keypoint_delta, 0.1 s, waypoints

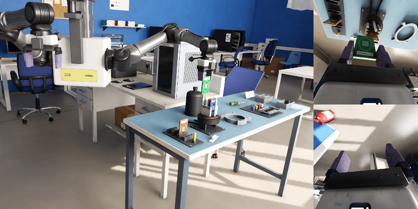R -404 157 932, 0 100 0, 100 0 -2, 94. L 283 273 1404, 0 100 -1, 78 1 63, 57. Base. Camera 575, 1 30 95, 100 -5 0

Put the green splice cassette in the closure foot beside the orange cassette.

R500500500 L528502511494498498508500509 B500500500
